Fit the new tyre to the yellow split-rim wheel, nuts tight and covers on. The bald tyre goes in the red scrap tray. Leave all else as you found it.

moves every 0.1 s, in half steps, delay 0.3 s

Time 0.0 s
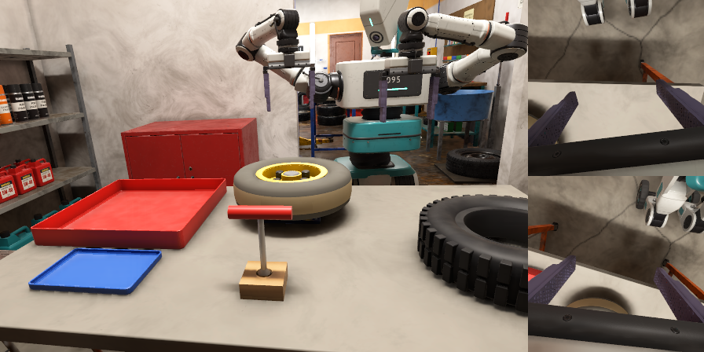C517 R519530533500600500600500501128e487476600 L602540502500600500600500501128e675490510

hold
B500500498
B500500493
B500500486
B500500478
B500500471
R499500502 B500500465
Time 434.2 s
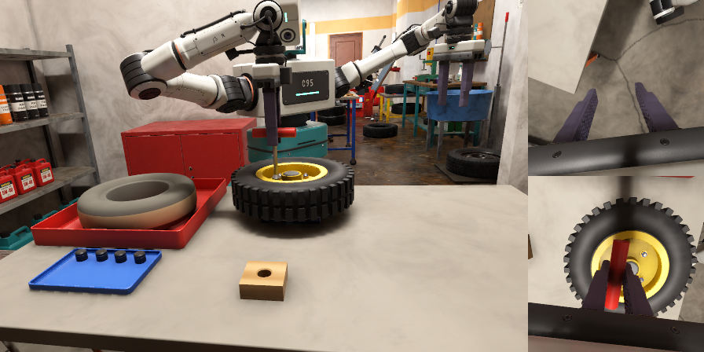C517 R503540445500600500537500593021e433498448 L638532509500600500462500592062e637481582

R500498500498616499500e496492505
R500498500498616499500
R500498500500616500500
R500498500500616500500e498490504
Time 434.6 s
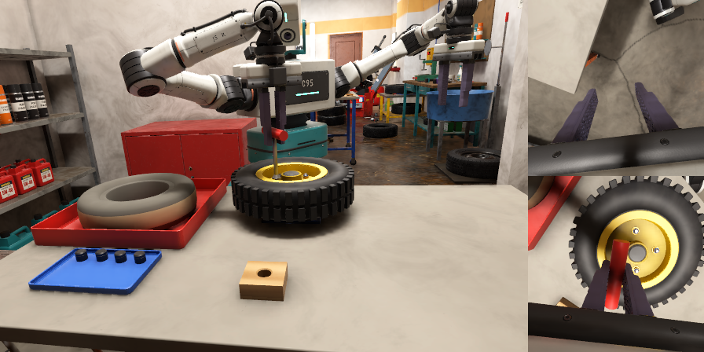C517 R503540445500600500598500518021e432496449 L638532509500600500462500592062e637481582

R500498500500616500500
R500498500498616499500
R500498500500608500500
R500492500500562500500e500488504
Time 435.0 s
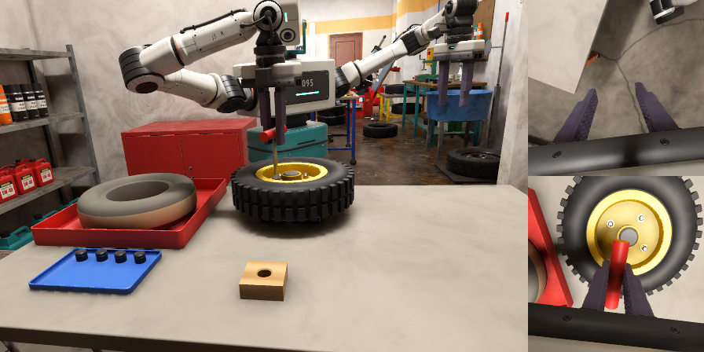C517 R503540445500600501583500444021e432494450 L638532508500600500462500592062e637481582

R500486500500504500500
R500488500500448500500
R500496500499406502500
R500498500499388502500
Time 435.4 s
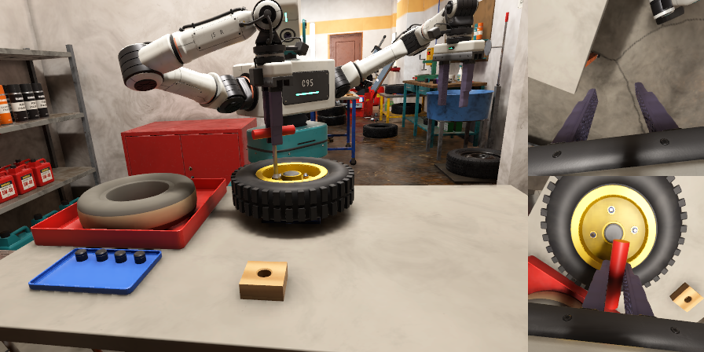C517 R503539445500600501536500407021e431493451 L638532509500600500462500592062e637481582

R499498502500386500500e501504498
R499500502500388500500
R500500500500386500500
R500500500500386500500
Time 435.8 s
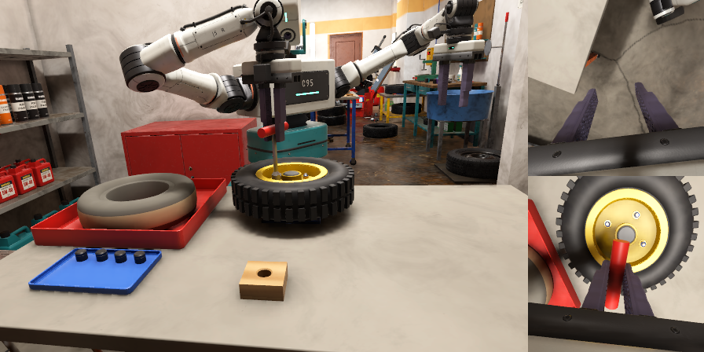C517 R503538445500600500593500463021e432494450 L638532509500600500462500592062e637481582

R500498500500386500500e501504498
R500498500500386500500
R500498500500386500500
R498500499499386502500
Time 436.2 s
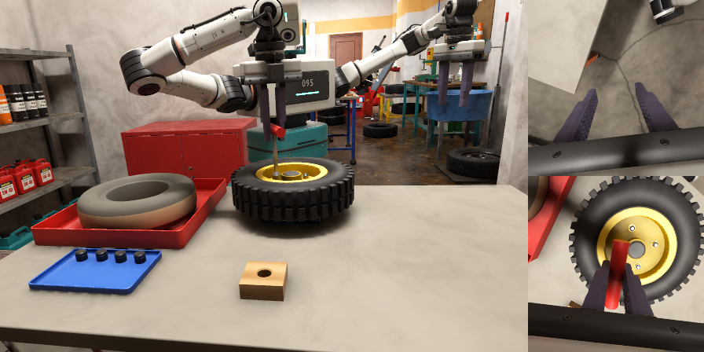C517 R503538445500600500593500538021e432496449 L638532508500600500462500592062e637481582

R499500497499386502500e498502499
R500500500500386500500
R502498501500386500500
R500498500500386500500
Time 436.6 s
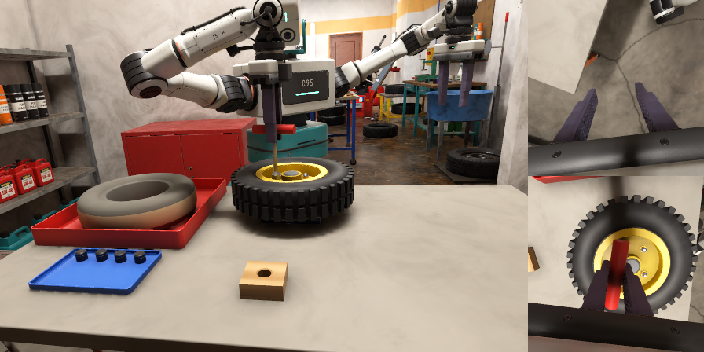C517 R503538445499600500530500596021e433497448 L638532509500600500462500592062e637481582

R500500500500386500500e501506498
R500500500500386500500
R500498500500386500500
R500498500500386500500e501504498
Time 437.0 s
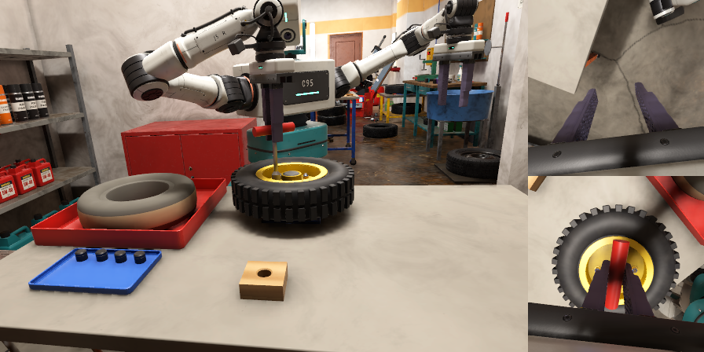C517 R503538445500600500445500584021e434498448 L638532509500600500462500592062e637481582

R502500501500386500500
R502500501500386500500
R500498500500386500500e501506498
R500498500501386498500
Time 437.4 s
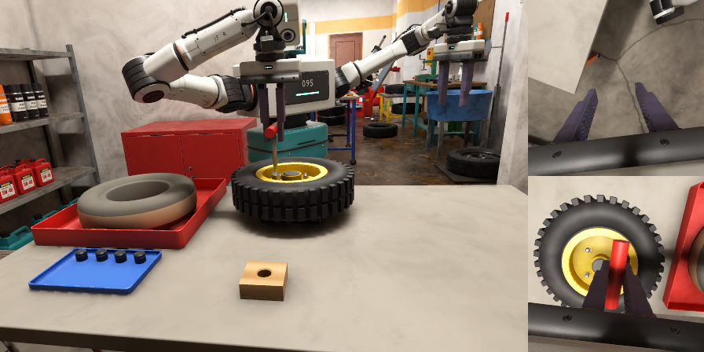C517 R503538445500600500400500500021e434500447 L638532509500600500462500592062e637481582

R500500500501394498500
R500508500500434500500
R500512500
hold
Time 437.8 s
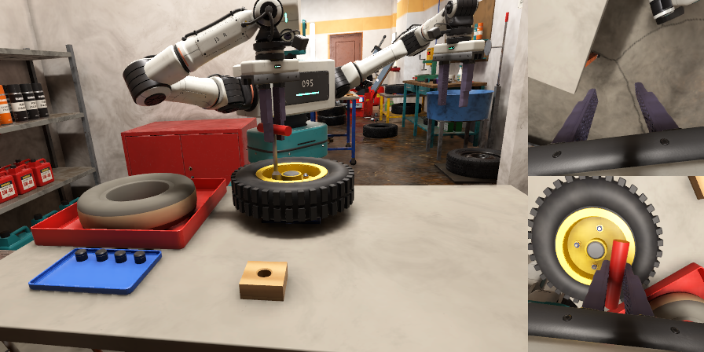C517 R503538445500600500435500424021e435502446 L638532509500600500462500592062e637481582

R500502500500500500500
hold
hold
R500498500500550500500e497492503
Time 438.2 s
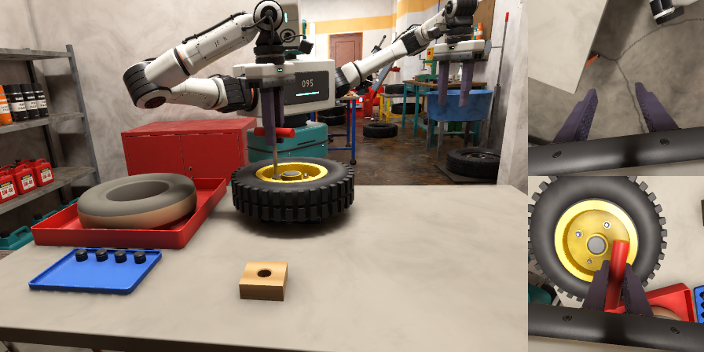C517 R503540445500600500442500418021e435503446 L638532509500600500462500592062e637481582

R500498500500598500500
R500498500500614500500
R500498500500616500500e497492503
R500498500500616500500
R500498500500616500500
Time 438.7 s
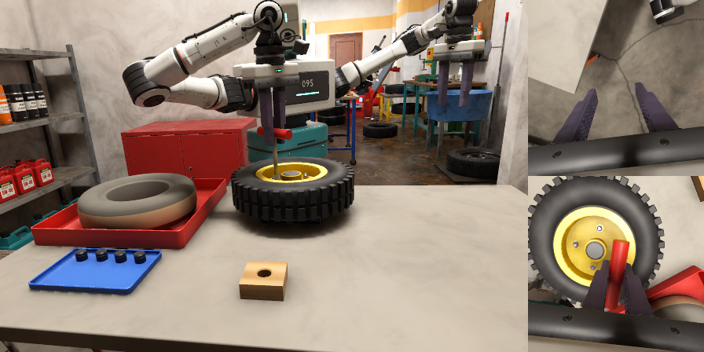C517 R503540445500600500411500454021e434502447 L638532509500600500462500592062e637481582

R500498500500616500500e498490504
R500498500500616500500
R500498500500616500500
R500498500500616500500
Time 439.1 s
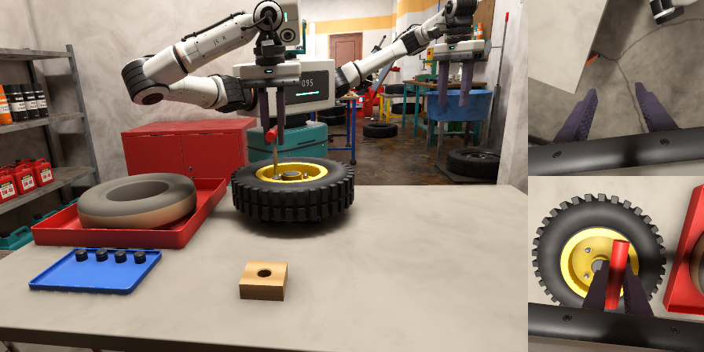C517 R503540445500600500409500541021e433500447 L638532509500600500462500592062e637481582

R500498500500618500500e496490505
R500498500500618500500
R500498500500616500500
R500498500500612500500
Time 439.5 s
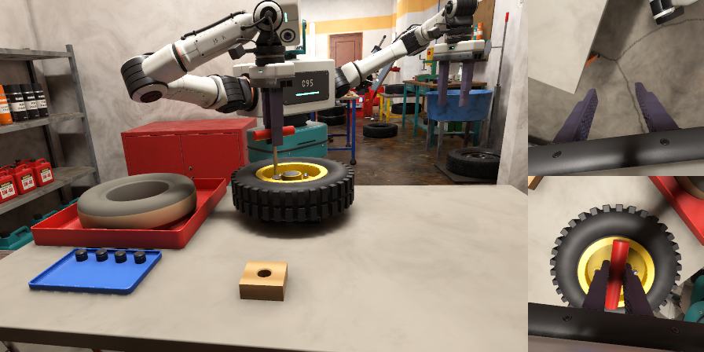C517 R503540445500600500475500597021e433499448 L638532509500600500462500592062e637481582

R500498500498594499500
R499498502498576499500e496490505
R500498500500568500500
R502498501500566500500
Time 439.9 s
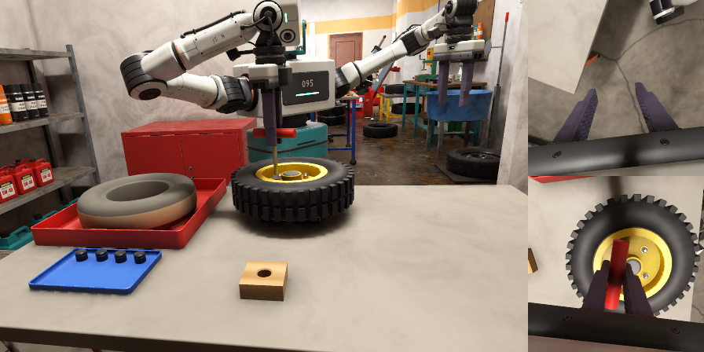C517 R503540445500600501550500586021e433498448 L638532509500600500462500592062e637481582

R502498501500566500500
R500498500500566500500
R500498500500568500500
R500498500500568500500
